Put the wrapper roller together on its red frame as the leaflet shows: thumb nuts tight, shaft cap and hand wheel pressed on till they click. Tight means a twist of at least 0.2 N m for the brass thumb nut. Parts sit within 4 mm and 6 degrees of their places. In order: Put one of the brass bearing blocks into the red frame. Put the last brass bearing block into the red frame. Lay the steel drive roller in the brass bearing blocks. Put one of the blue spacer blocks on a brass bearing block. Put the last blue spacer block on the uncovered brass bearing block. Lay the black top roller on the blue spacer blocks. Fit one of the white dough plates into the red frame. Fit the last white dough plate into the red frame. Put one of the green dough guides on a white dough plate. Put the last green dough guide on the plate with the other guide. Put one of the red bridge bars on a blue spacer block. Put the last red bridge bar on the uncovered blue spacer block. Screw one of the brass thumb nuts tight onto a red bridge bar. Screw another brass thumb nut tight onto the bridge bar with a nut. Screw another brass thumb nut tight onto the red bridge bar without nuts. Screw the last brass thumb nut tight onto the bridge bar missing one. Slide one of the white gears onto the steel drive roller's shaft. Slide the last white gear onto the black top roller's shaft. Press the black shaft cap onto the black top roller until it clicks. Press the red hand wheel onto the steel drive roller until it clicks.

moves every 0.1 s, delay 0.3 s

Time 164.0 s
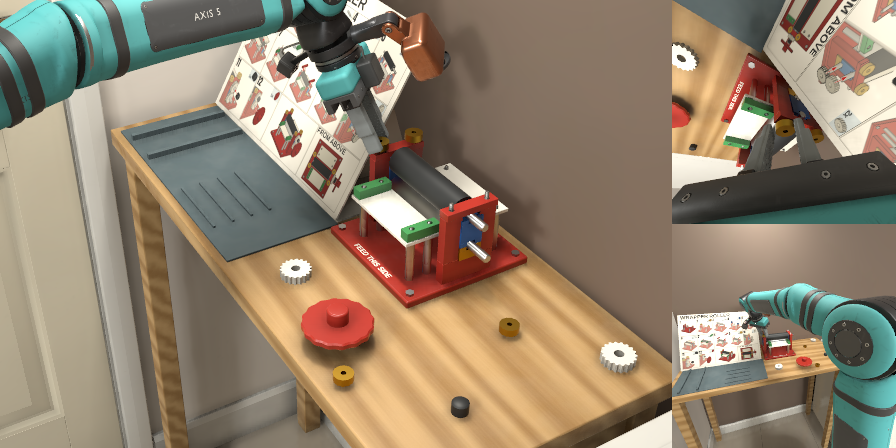C535 R516675549541591490525500597027

R476498504
R482498498
R503499492
R519499488
R522499489
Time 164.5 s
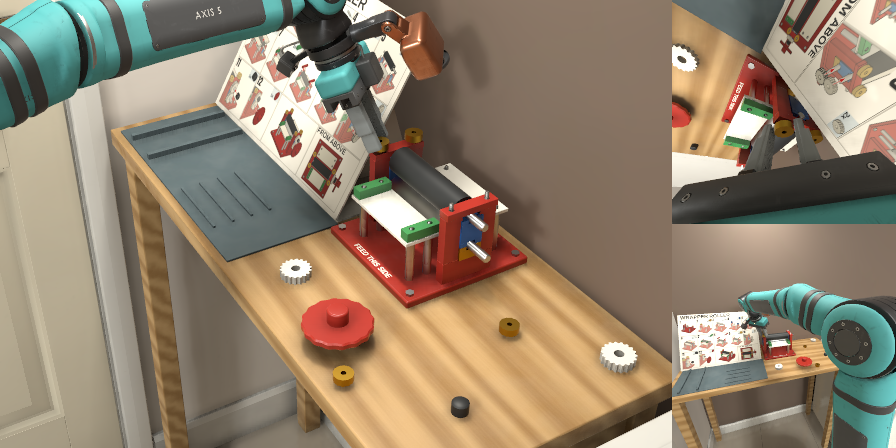C535 R512675551541590489525501597026

hold
hold
hold
hold
hold
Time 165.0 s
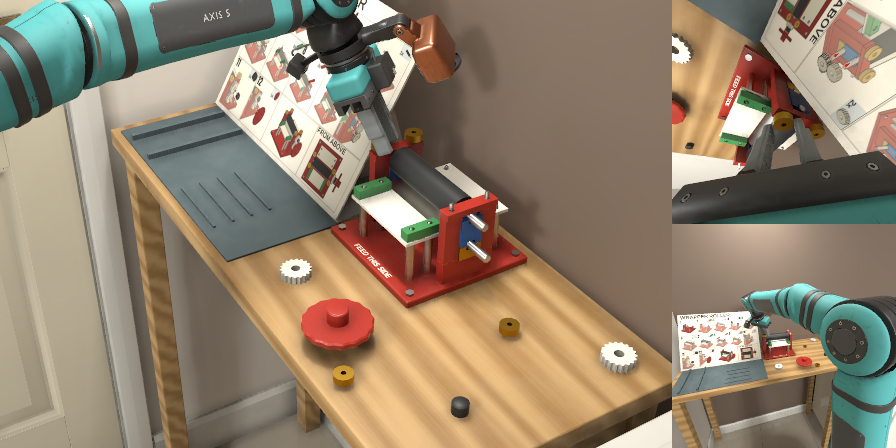C535 R517675549541591490525500597027

hold
hold
hold
R501499501
R500499506
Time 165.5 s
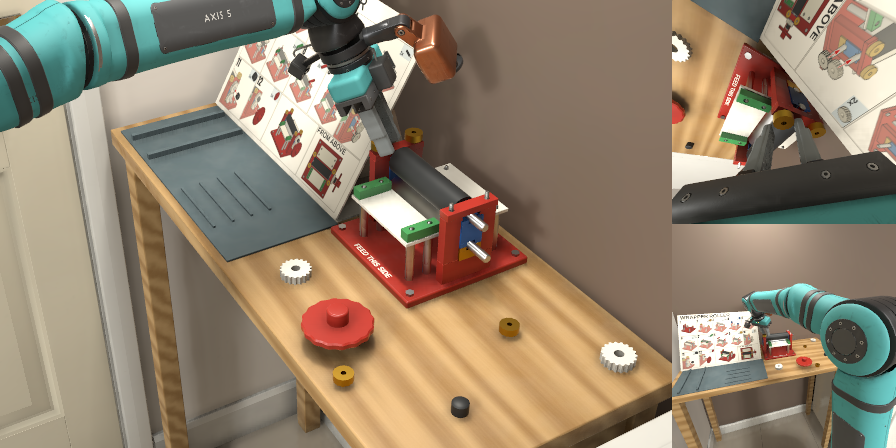C535 R518675548541591490525500597028

R489499510
R478499511
R475499504
R483499497
R503499491
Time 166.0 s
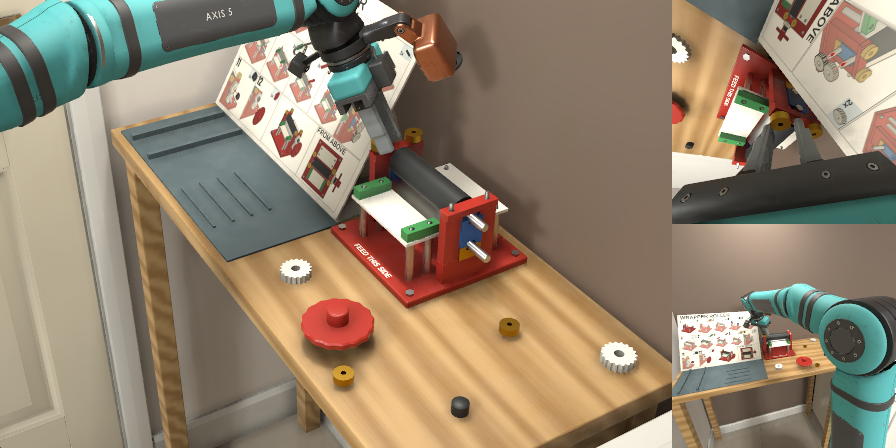C535 R516675550541591489525500597027

R520499489
R523499494
R515499501
R496499507
R479499510
